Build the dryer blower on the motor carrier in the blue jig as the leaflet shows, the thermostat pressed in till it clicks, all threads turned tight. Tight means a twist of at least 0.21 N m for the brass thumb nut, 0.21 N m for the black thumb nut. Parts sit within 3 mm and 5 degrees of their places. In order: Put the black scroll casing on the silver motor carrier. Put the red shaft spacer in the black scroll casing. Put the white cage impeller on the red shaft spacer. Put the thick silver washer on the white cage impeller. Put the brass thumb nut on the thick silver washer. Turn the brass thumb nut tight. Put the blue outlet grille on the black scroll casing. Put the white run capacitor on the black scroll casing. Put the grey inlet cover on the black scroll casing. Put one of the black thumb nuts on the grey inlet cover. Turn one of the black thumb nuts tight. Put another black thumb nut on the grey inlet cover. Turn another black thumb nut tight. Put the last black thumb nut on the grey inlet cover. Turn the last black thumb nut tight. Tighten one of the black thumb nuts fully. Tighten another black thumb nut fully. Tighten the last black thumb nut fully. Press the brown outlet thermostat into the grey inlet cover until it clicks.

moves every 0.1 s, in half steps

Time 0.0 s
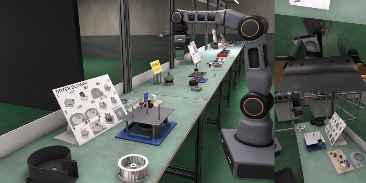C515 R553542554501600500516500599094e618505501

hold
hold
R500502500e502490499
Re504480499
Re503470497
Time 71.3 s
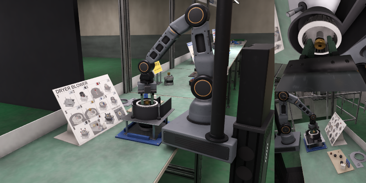C515 R511599552500600500599500515040e567491526

R500500500500382500500
R498500501500380500500
R498498501500380500500
R500500500500384500500
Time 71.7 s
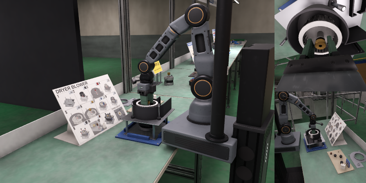C515 R511599552500600500550500586040e567491526

R502500499500382500500
R500500500500382500500
R500500500500382500500
R501500502502382499500
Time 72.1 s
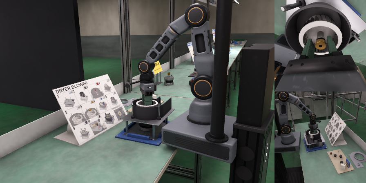C515 R511599552500600500465501594040e567491526

R501500502502380499500
R500500500500382500500
R500500500500382500500
R500500500500382500500
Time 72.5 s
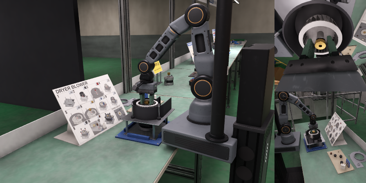C515 R511599552501600500405501532040e567491526

R500500500500382500500
R500500500500382500500
R500500500500382500500
R500500500500382500500
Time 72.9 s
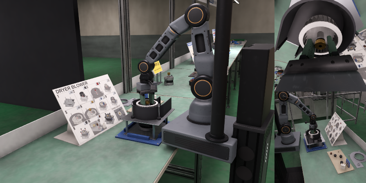C515 R511599552501600500410501456040e567491526

R500500500500408500460
R500498500501456502500
hold
R500500500500500500500
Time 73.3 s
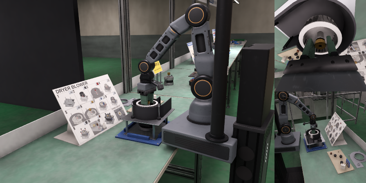C515 R511599552500600500436500423032e568491526

hold
hold
hold
hold
R500500500500526500500
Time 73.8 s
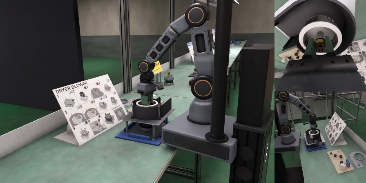C515 R511599552500600500434500425029e568491526

R500500500500574500500
R500500500500606500500
R500500500500616500500
R500500500498618501500
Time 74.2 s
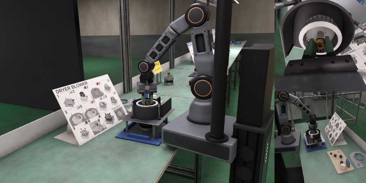C515 R511599551501600500400501492029e567491526

R500500500498618501500
R500500500500620500500
R500500500500620500500
R500500500500618500500
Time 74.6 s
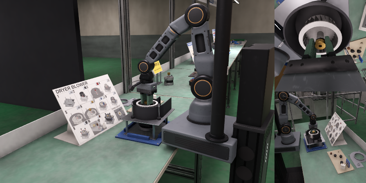C515 R511599552501600500432500573029e567491526

R502500499498618501500
R502500499498618501500
R502500499500620500500
R502500499500620500500
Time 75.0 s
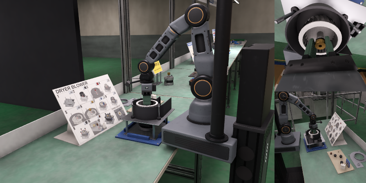C515 R511599552500600500513500599029e567491526

R502500499500620500500
R502500499500620500500
R502500499498618501500
R502500499498618501500
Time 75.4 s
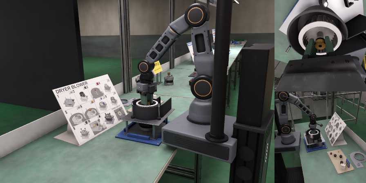C515 R511599552500600500586499552029e567491526

R502500499498618501500
R501500497498618501500
R501500497498618501500
R501500497498618501500
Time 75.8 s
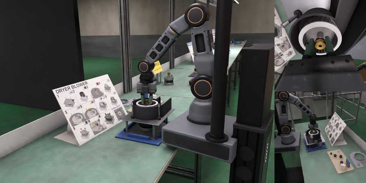C515 R511599552501600500594499466029e567491526

R499500498501618502500
R499500498501620502500
R499500498501620502500
R499500498501618502500
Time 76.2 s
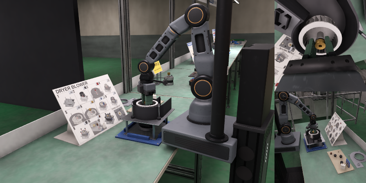C515 R511599552501600500533500406029e567491526

R499500498501618502500
R500500500501592502500
R500500500501544502500
hold
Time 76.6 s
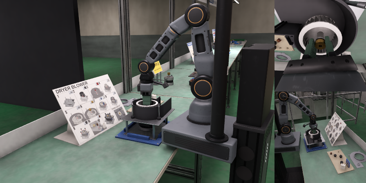C515 R511599552501600500481500402029e567491526

R500500500500502500500
hold
hold
R500500500500500500511
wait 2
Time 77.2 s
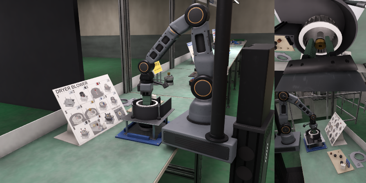C515 R511599552501600500480500402035e567491526

hold
hold
hold
R500500500500474500500
R500500500500430500500
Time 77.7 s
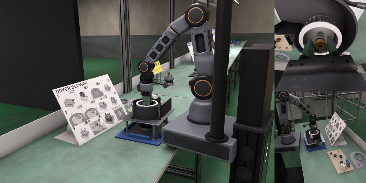C515 R511599552501600500488500401040e567491526

R500500500500400500500
R500500500500392500500
R500500500500390500500
R500500500500390500500
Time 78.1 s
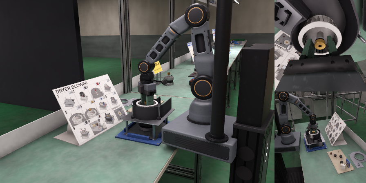C515 R511599552500600500561500421040e567491526

R500500500500388500500
R500500500500390500500
R500500500500392500500
R500500500500390500500
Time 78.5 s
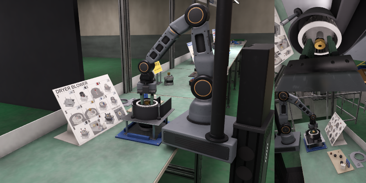C515 R511599552500600500600500491040e567491526

R500500500500388500500
R500500500500390500500
R500500500500414500492
R500500500500458500500
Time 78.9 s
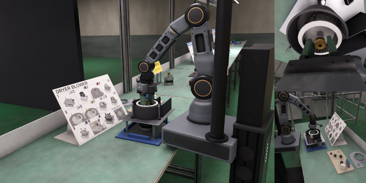C515 R511599551500600500578500563040e567491526

hold
hold
R498500501500502500492
hold
